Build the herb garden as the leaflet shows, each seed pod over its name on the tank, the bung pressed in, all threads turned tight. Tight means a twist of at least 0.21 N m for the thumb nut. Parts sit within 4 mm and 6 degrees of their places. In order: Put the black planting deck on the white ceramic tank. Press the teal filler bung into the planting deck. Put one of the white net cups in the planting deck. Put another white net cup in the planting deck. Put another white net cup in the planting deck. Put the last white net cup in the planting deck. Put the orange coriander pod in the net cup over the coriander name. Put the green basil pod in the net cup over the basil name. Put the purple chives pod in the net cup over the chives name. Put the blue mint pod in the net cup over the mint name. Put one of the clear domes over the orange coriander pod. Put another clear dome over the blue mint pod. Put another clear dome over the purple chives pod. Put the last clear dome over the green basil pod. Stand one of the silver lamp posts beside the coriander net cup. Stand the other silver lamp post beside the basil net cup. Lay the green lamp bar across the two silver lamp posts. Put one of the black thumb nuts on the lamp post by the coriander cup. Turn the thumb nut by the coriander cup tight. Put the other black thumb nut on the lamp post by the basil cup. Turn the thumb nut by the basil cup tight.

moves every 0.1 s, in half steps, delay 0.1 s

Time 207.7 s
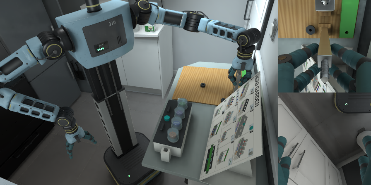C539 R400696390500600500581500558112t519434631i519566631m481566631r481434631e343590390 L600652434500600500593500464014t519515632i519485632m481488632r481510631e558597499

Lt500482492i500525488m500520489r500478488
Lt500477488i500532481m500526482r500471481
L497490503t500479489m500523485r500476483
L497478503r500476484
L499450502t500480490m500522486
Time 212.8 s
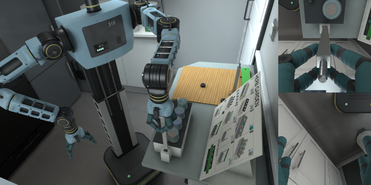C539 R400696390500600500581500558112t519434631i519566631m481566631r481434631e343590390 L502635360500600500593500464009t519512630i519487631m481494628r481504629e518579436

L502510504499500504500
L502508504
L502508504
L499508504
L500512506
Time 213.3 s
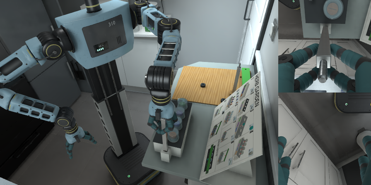C539 R400696390500600500581500558112t519434631i519566631m481566631r481434631e343590390 L503638360497600500594503465009t519512630i519487631m481494628r481504629e519580436

L499512504
L502510504
L500506503
hold
hold
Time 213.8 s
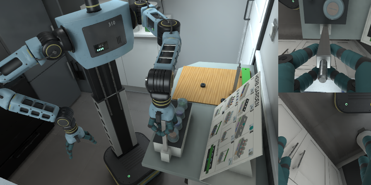C539 R400696390500600500581500558112t519434631i519566631m481566631r481434631e343590390 L503640360497600500594503465009t519512630i519487631m481494628r481504629e519581436

hold
L500506506
L500516506
L500526506
L500528506
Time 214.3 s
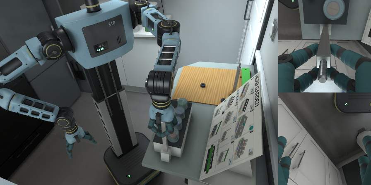C539 R400696390500600500581500558112t519434631i519566631m481566631r481434631e343590390 L503642360497600500594503465009t519512630i519487631m481494628r481504629e519582436

L502524504
L500516503
hold
L500502506t500485493i500525486m500517490r500482489
L500498506t500495498i500509496m500506497r500494497
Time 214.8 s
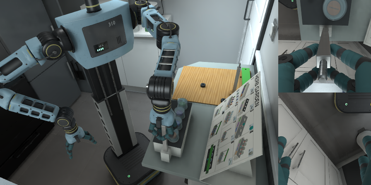C539 R400696390500600500581500558112t519434631i519566631m481566631r481434631e343590390 L503647360497600500594503465009t519512630i519487631m481494628r481504629e518584436

Lt500501500i500499500m500499500r500501500
Lt500503500i500497500m500497500r500503500
L502494504t500505500i500496500m500495500r500505500
L502482504t500511500i500491499m500489501r500514501
L500464506t500508501i500493500m500488502r500515502
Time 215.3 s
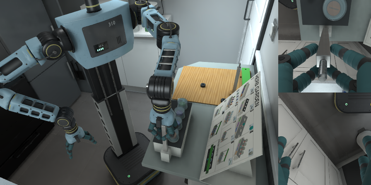C539 R400696390500600500581500558112t519434631i519566631m481566631r481434631e343590390 L503646360497600500594503465016t519516631i519483631m481490629r481507629e518584436

L499432504m500490502
L500404506i500499500r500507501
L511382512m500497501
L524380524
L550404549
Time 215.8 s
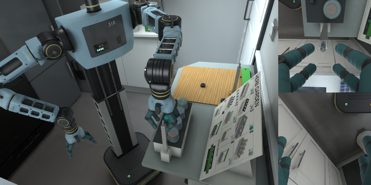C539 R400696390500600500581500558112t519434631i519566631m481566631r481434631e343590390 L504629361497600499594502465030t519524632i519477631m481478631r481522631e520577437

L579438573m500499500r500501500
L599466590501500498500
L609484597
L611496598
L610502600
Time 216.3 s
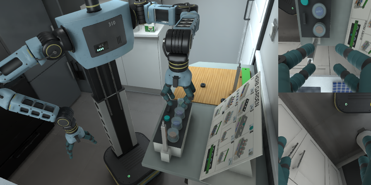C539 R400696390500600500581500558112t519434631i519566631m481566631r481434631e343590390 L519618374498600499594502465030t519524632i519477631m481477631r481523631e539572449

L608506598
L608508598
L608512598
L608514598501500498500
L609514597
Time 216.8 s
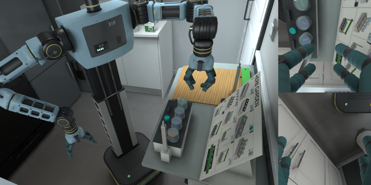C539 R400696390500600500581500558112t519434631i519566631m481566631r481434631e343590390 L544619396498600499594502465030t519524632i519477631m481477631r481523631e554574470

L609516597
L608518595
L605518596
L605518596501500498500
L605520596
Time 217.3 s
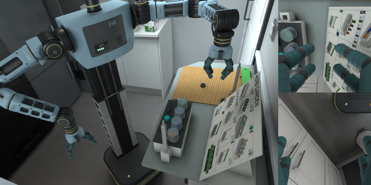C539 R400696390500600500581500558112t519434631i519566631m481566631r481434631e343590390 L568623415498600499594501465030t519524632i519477631m481477631r481523631e561576490

L605522596
L605524596503500497500
L605526593
L602528590
L591528581
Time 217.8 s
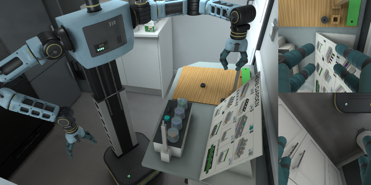C539 R400696390500600500581500558112t519434631i519566631m481566631r481434631e343590390 L590628435499600500594501465030t519524632i519477631m481477631r481523631e561577505

L576528571
L553524551
L534520532
L515512516
hold
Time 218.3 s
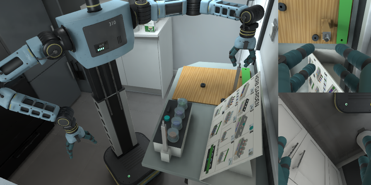C539 R400696390500600500581500558112t519434631i519566631m481566631r481434631e343590390 L604634447499600500594501465030t519524632i519477631m481477631r481523631e560579510

hold
hold
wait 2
L497498500
L496498499
hold
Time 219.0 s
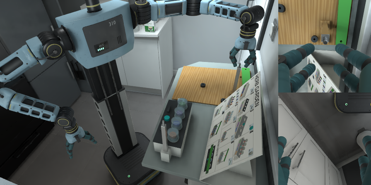C539 R400696390500600500581500558112t519434631i519566631m481566631r481434631e343590390 L605634447500600500594500465030t519524632i519477631m481477631r481523631e560579510

L496498499
hold
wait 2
L500502506
L503506508
L503510508
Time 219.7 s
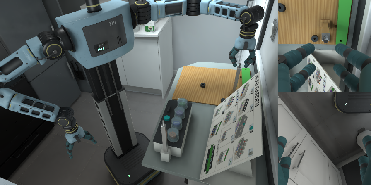C539 R400696390500600500581500558112t519434631i519566631m481566631r481434631e343590390 L604634447500600500594500465030t519524632i519477631m481477631r481523631e560579510

L502512507
L499520504
L499530502
L499548502
L499562502e500510494
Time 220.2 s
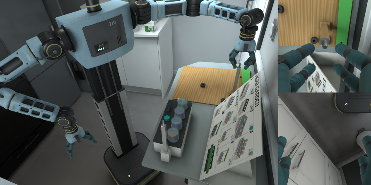C539 R400696390500600500581500558112t519434631i519566631m481566631r481434631e343590390 L605638448500600500594500465030t519524632i519477631m481477631r481523631e560580510

L499566502
L499558502t500494499i500505500m500505500r500495500
L497542503
L496526502498500499500t500494500i500505500m500505500
L497512503t500495500i500505500m500505500r500495500
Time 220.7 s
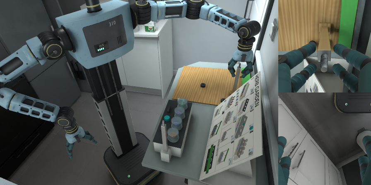C539 R400696390500600500581500558112t519434631i519566631m481566631r481434631e343590390 L605650448500600500594501465023t519520631i519480631m481480631r481520631e560582508

Lt500496500i500505500m500505500r500496500
L499500502t500495500i500505500m500505500r500496500
Lt500495500i500505500m500505500r500496500
Lt500501500i500500499m500505500r500496500
Li500500499r500496500
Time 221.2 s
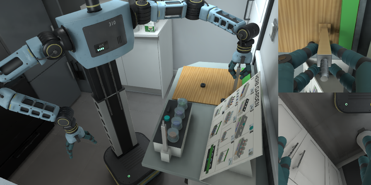C539 R400696390500600500581500558112t519434631i519566631m481566631r481434631e343590390 L605652448500600500594500465013t519514632i519485632m481487631r481514631e560583508

Lt500494498i500509497m500506498r500495498
Lt500485494i500521491m500516491r500484492
Lt500478490i500530484m500525484r500475485
Lt500478489i500532481m500524484r500476485
L499490502m500522486r500478486
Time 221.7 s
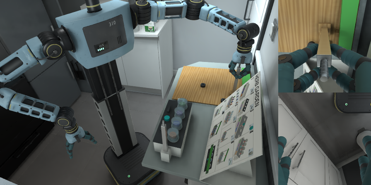C539 R400696390500600500581500558112t519434631i519566631m481566631r481434631e343590390 L605652448500600500594500465010t519512631i519486631m481496628r481506628e560583508

L499476502t500480490
L497450500
L497418500
L483396498
L456392493
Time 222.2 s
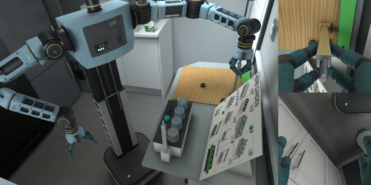C539 R400696390500600500581500558112t519434631i519566631m481566631r481434631e343590390 L605645448500600500594500465010t519512631i519486631m481496628r481506628e560581510

L421410487
L391436483
L372460477
L362478476
L359490474
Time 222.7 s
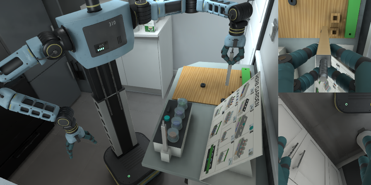C539 R400696390500600500581500558112t519434631i519566631m481566631r481434631e343590390 L589628445501600500594499465010t519512631i519486631m481496628r481506628e559577516

L358500475
L358506475e505496488
L358512475
L359514474
L361520475
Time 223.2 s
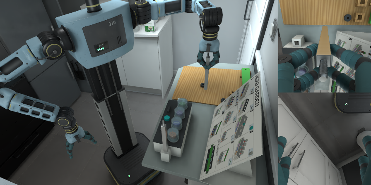C539 R400696390500600500581500558112t519434631i519566631m481566631r481434631e343590390 L560628439501600500594499465010t519512631i519486631m481496628r481506628e559577516

L369524477
L385526480
L410526486
L440524490
L466520497
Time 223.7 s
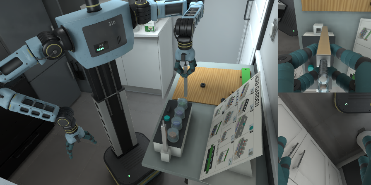C539 R400696390500600500581500558112t519434631i519566631m481566631r481434631e343590390 L535633434501600500594499465010t519512631i519486631m481496628r481506628e561579506

hold
L493504502
hold
hold
hold
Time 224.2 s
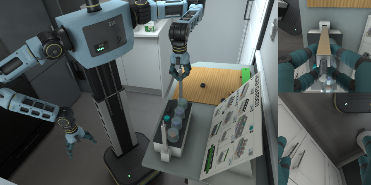C539 R400696390500600500581500558112t519434631i519566631m481566631r481434631e343590390 L530635434500600500594500465010t519512631i519486631m481496628r481506628e561580504

L502504501500500503500
L502510501500502503500
L502516501
L500516503
L499514502
L499512502
